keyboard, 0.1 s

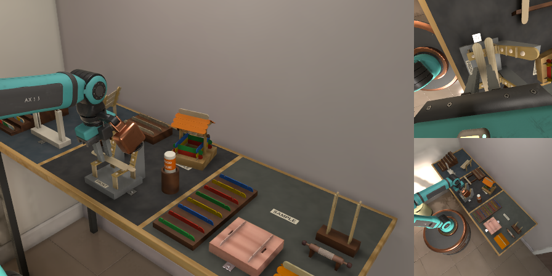R -274 639 1039, 10 99 13, 61 -17 78, 17. Camera 735, 2 48 88, 100 -4 0

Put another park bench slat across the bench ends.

> d2 f7 w2 x17
